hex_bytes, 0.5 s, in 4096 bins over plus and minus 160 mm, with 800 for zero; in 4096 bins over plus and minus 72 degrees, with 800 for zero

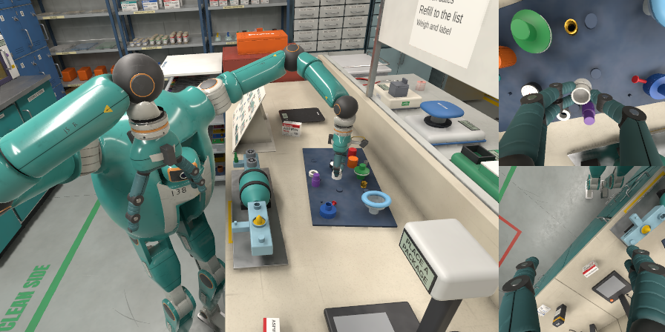R -170 368 456, 0 100 0, 66 0 75, 126, tips 0 -75 146, 12 74 147, -12 74 147. L 281 618 910, 0 100 1, -36 1 -93, 19, tips 0 19 145, 12 -17 147, -12 -17 147. Base. Camera 694, -2 54 84, 100 5 0

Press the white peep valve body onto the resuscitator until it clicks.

800800800800800800000800800800800800800800800800620D7C646800800800F71800800800800800800800800800800800800
